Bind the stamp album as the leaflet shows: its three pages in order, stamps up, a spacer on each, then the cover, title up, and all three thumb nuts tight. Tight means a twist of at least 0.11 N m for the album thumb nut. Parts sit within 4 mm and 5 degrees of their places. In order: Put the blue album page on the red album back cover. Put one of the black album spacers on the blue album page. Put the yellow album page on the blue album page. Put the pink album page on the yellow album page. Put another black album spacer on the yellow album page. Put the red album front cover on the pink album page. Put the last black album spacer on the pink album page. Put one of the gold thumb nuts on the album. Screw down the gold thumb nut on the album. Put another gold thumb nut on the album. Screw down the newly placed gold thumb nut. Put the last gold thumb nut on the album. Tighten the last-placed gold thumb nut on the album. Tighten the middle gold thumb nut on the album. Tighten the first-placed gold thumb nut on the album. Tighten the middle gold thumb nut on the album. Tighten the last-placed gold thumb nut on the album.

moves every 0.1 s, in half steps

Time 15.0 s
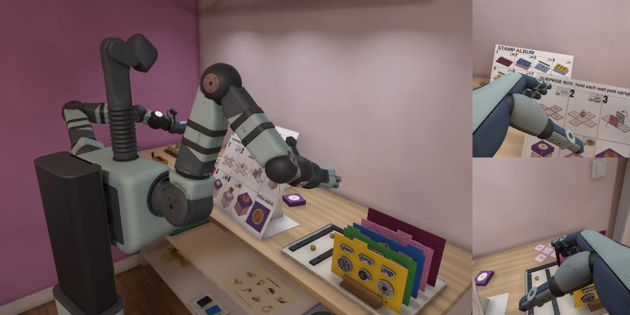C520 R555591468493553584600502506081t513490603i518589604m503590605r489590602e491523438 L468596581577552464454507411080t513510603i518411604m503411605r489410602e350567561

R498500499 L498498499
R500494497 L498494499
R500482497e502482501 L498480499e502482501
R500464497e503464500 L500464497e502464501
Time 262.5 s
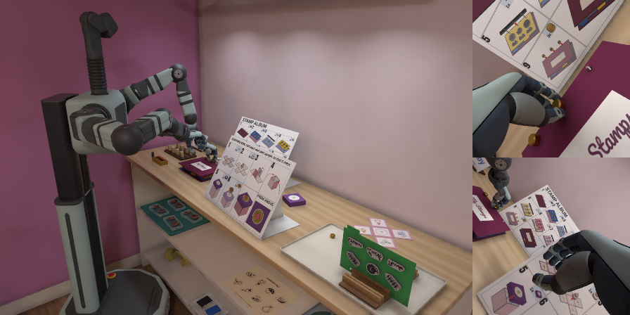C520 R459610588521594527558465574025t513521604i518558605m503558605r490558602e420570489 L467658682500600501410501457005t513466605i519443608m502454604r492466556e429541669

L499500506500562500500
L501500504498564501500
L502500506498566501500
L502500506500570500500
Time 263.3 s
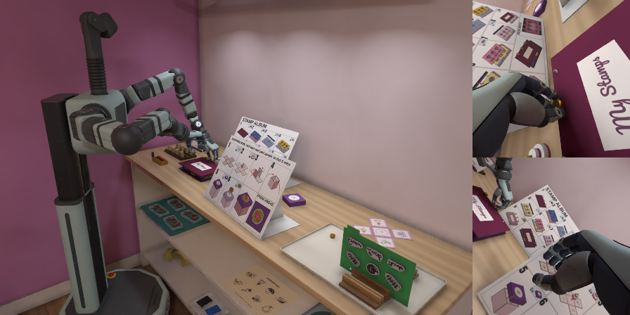C520 R459610588521594527558465574025t513521604i518558605m503558605r490558602e420570489 L467658683500600500417500555005t513466605i519443608m503454604r492466556e425549685

L505500504500600500500t498497498m501493502
L504500502503602500500m501493502
L506500501503604500500t499493496m502493502
L504500499501604502500t499491496m501497501
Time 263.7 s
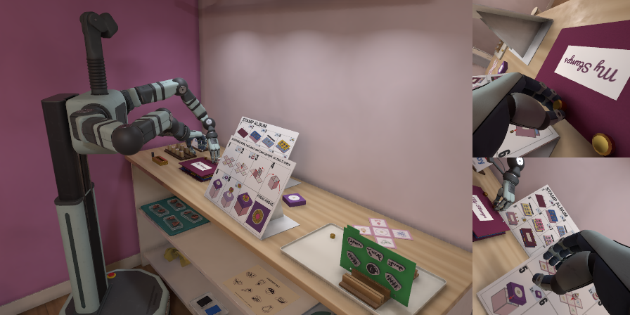C520 R459610588521594527558465574025t513521604i518558605m503558605r490558602e420570489 L469658683501600500475500597010t511468604i519444607m504447606r492466556e427562687

L504500499501602502500t500488496m500502500
L503498500503598500500e493596508
L501496502504592499500
L499496498503590500500t500497500m499508497
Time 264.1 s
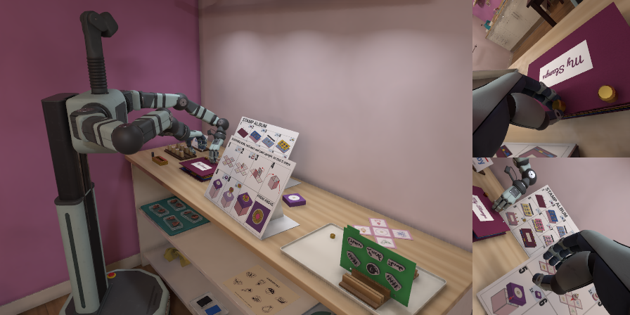C520 R459610589521594527558465574025t513521604i518558605m503558605r490558602e420569488 L470658683500600500545500589009t510467604i519443608m504446607r492466556e426581688

L499496496500580500500t501496500
L498496494500568500500t502493499
L498498497502542499500t503489497m500502499
Lt503487496m500499500
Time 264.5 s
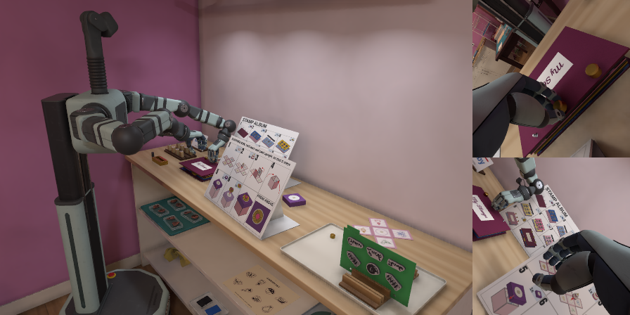C520 R459610588521594527558465574025t513521604i518558605m503558605r490558602e420570488 L470658683500600500581500558007t511468605i519444607m503452605r492466556e429587682

Lt502488496m500498501
hold
hold
hold
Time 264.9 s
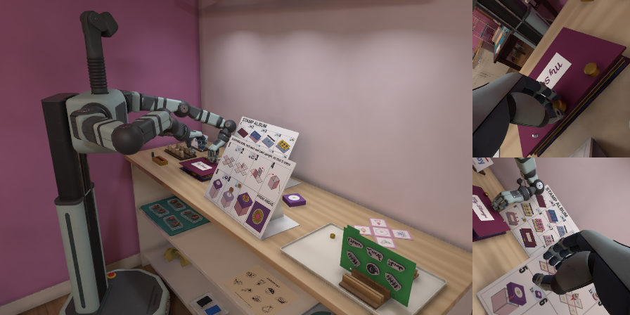C520 R459610588521594527558465574025t513521604i518558605m503558605r490558602e420570488 L470658683500600500582499558007t511467605i519443608m503450606r492466556e429587682

L495498496
Lt501498499m500501500
L493498498t501497498m500503499
Lt501498498m500504498
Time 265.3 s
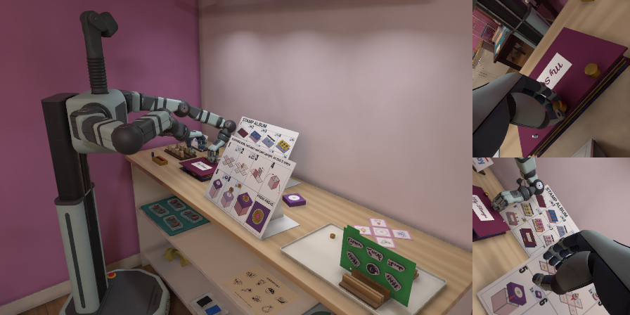C520 R459610588521594527558465574025t513521604i518558605m503558605r490558602e420570488 L470658683500600500581500558008t511469605i519444607m503451606r492466556e429587682

Lt501495497m500504498
Lt502491497m500502499
L497496500500500500500t501495499i500503499m500501500
Lt500500501i500501500m500499500
Lt500501500i500499500m500499500
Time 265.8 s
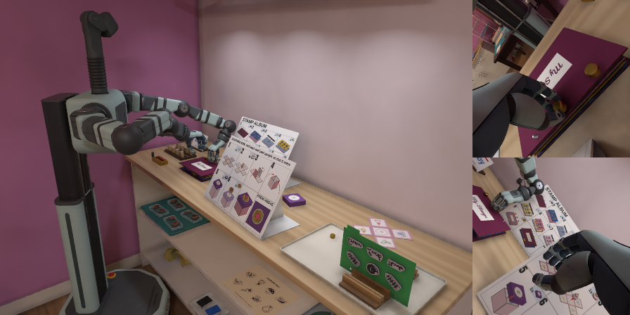C520 R459610588521594527558465574025t513521604i518558605m503558605r490558602e420570488 L470658683500600500581500558009t510470605i519444607m502452605r492466556e429587682

L492498499t500501500m500498500
L490498500500488500500t500501500i499499500
L490498500500462500500t500501500m500498500
L493498500500438500500t501504499i499496499m499495500
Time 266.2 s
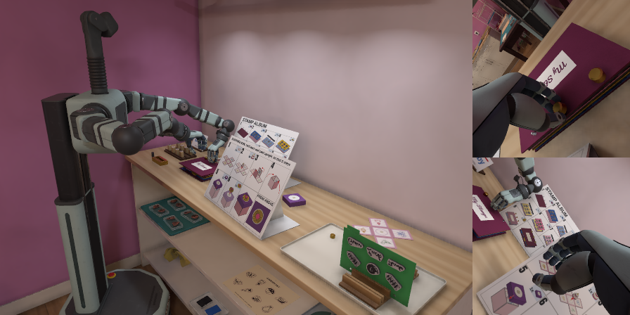C520 R459610588521594527558465574025t513521604i518558605m503558605r490558602e420570488 L469658683500600501570500571013t510472605i518443607m502450605r492466556e429585684

L493500500500420500500t502509499i500495498m500490500
L495500496499410498500t503512499i501496498m502489500
L495498494497408500500t502507500i502498499m502494500e499432506
L497496492497406500500i502500500m503498501e507408492
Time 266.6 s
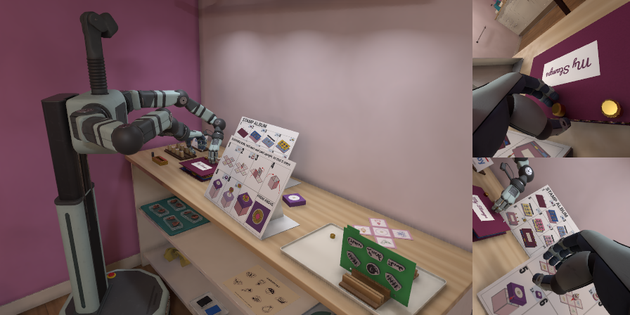C520 R459610589521594527558466574025t513521604i518558605m503558605r490558602e420570488 L469659683500600500522500598030t513482604i519439605m503440605r492466556e427575688

L498496497500400500500i501501500m502500500e505408484
L497498500502398499500t500499500
L496502501499396498500
L499498498499398498500
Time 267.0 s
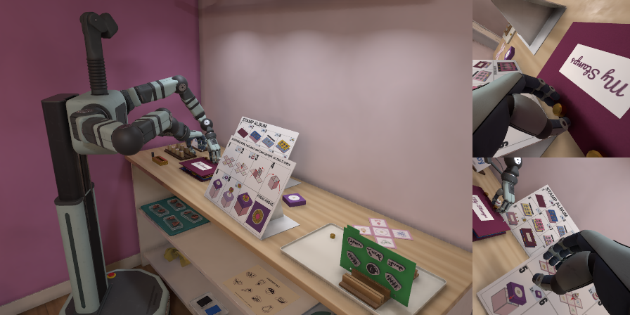C520 R459610588521594527558465574025t513521604i518558605m503558605r490558602e420570489 L469658683500600500442500581029t513482604i520440605m505440605r492466556e427557685

L498500497500400500500
L498498497500404500500
L498498497502408499500
L499498498502414499500
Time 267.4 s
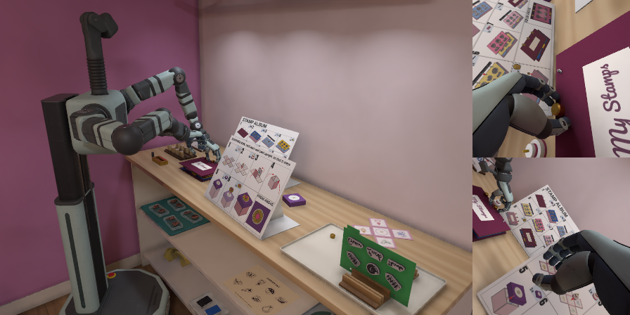C520 R459610588521594527558465574025t513521604i518558605m503558605r490558602e420570489 L469659682499600500403499525029t513482604i520440605m505440605r492466556e425546682

L500498497502418499500
L499498498499420498500
L499498498499424498500
L499498498500424500500
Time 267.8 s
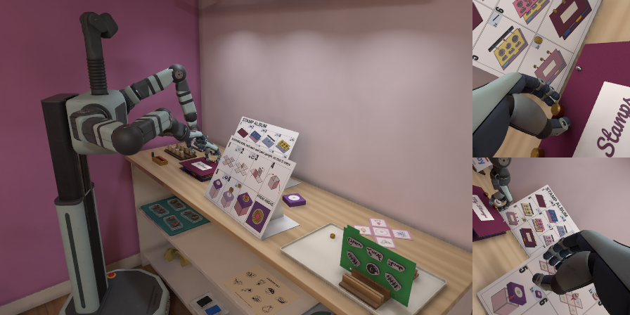C520 R459610588521594527558465574025t513521604i518558605m503558605r490558602e420570489 L469658682500600500405500469029t513482604i520440605m505440605r492466556e427542673

L499498498502424499500
L500500500500420500500e527514432
L500500500500416500500
L500498500500412500500
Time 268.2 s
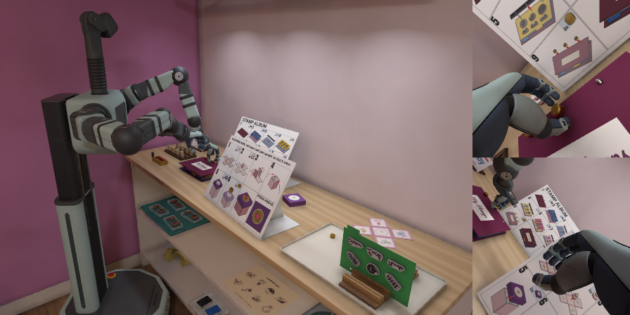C520 R459610588521594527558465574025t513521604i518558605m503558605r490558602e420570489 L469658682500600500437500422029t513482604i520440605m505440605r492466556e432544661

L498500501500408500500
L498500501500404500500
L497500502500402500500
L497498502500402500500
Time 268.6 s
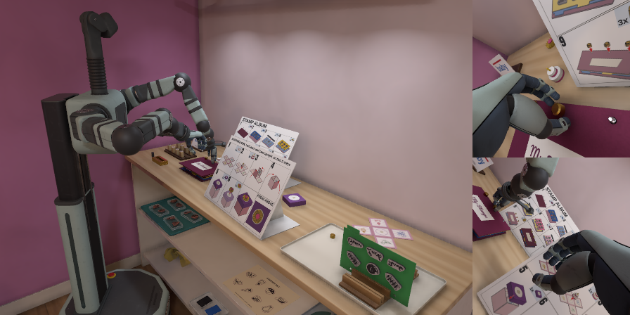C520 R459610588521594527558465574025t513521604i518558605m503558605r490558602e420570489 L469658682501600500502500400029t513482604i520440605m505440605r492466556e435550655

L498500501500404500500
L497500500498410501500
L496500501498422501500
L496498501500440500500
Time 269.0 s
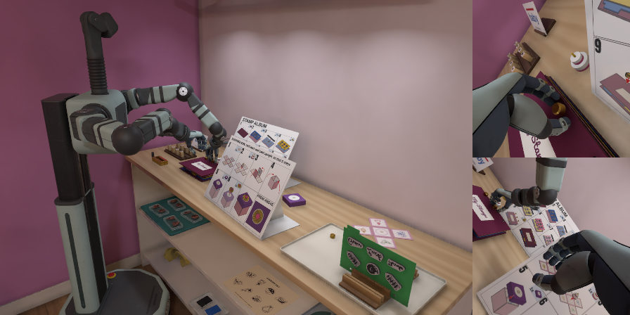C520 R459610588521594527558465574025t513521604i518558605m503558605r490558602e420570489 L469658682500600500559500419029t513482604i520440605m505440605r492466556e438561654

L496498501500468500500
hold
hold
hold
L498500501
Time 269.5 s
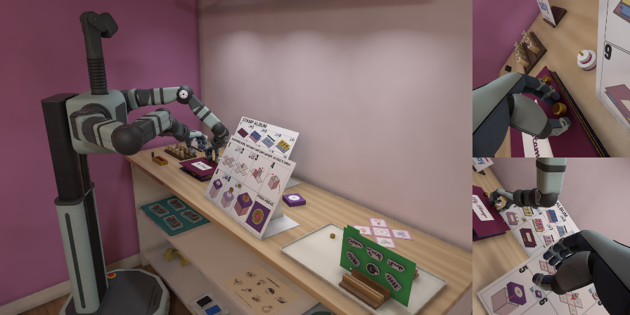C520 R459610588521594527558465574025t513521604i518558605m503558605r490558602e420570488 L469658682500600500566500425029t513482604i520440605m505440605r492466556e438564653

Lt501493501i498504501m498504501
Lt500492501
Lt500492501m498504501
Lt501490499i499505500m499505500
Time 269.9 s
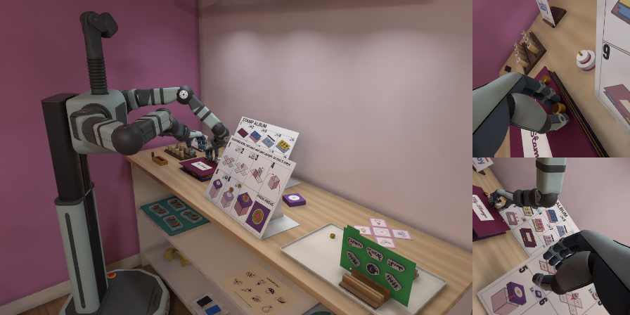C520 R459610588521594527558465574025t513521604i518558605m503558605r490558602e420570488 L469658682500600500566500425019t513475605i518443606m503444606r492466556e438564653

Lt501491499i500506500m500505500
Lt501488498i500506499m500506499
Lt501485496i500508498
Lt501483495i499509498m500505499
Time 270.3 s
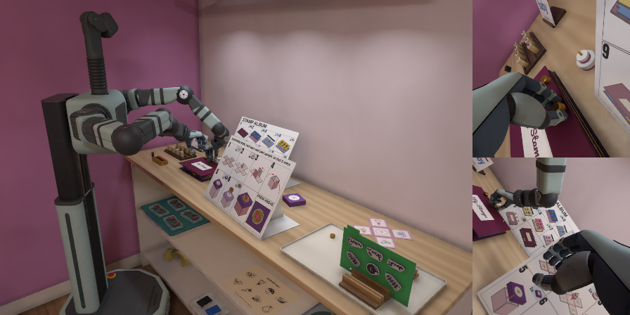C520 R459610588521594527558465574025t513521604i518558605m503558605r490558602e420570488 L469658682500600500566500425011t513471605i518446607m503448606r492466556e438564653

Lt501483495m501507498
Lt500483495
Lm501508496
hold
Lt499484495m501508496
L497500502500508500500
L496500501500532500500
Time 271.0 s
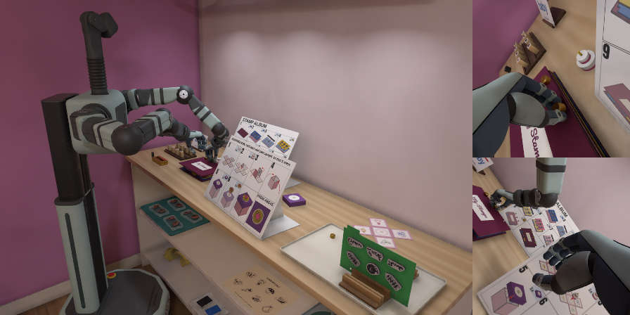C520 R459610588521594527558465574025t513521604i518558605m503558605r490558602e420570488 L469658682500600501564500423009t511471606i518447607m504450606r492466556e438564653

L496498501500558500500
L496498501500578500500
L496500501500588500500
L496500501500594500500
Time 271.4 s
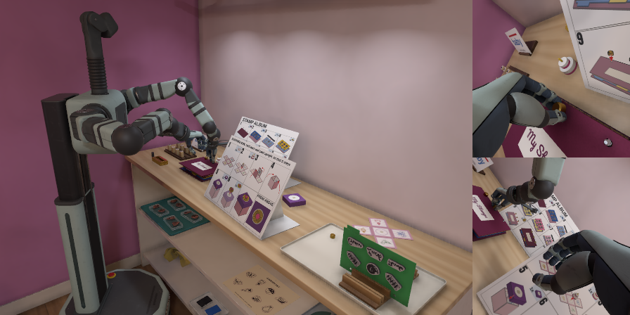C520 R459610588521594527558465574025t513521604i518558605m503558605r490558602e420570489 L469658682500600500518500402009t511471606i518447607m504450606r492466556e436554655

L496500501500596500500
L496500501500594500500
L496500501500590500500
L497500502500584500500
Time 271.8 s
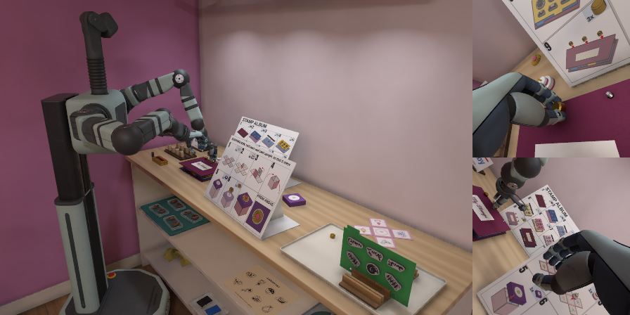C520 R459610588521594527558465574025t513521604i518558605m503558605r490558602e420570489 L468658682500600500452500412009t511470606i518447607m504450606r492466556e433546658

L497500502500576500500
L497500502500570500500
L497500502500568500500
L497500502500566500500
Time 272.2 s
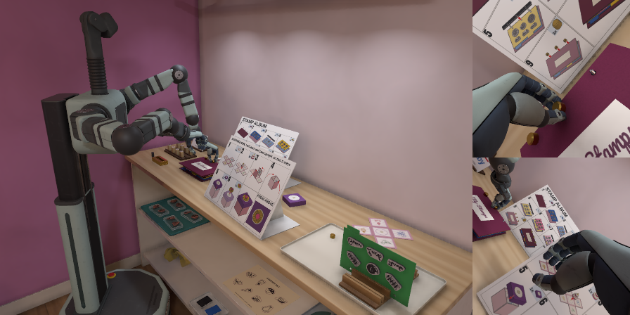C520 R459610588521594527558465574025t513521604i518558605m503558605r490558602e420570489 L468658682500600500414500448009t511470606i518446607m504449606r492466556e430542667

L497500502500564500500
L498500501500562500500
L498500501500564500500t498495497m498502499
L498500501500568500500t497496498m499504499
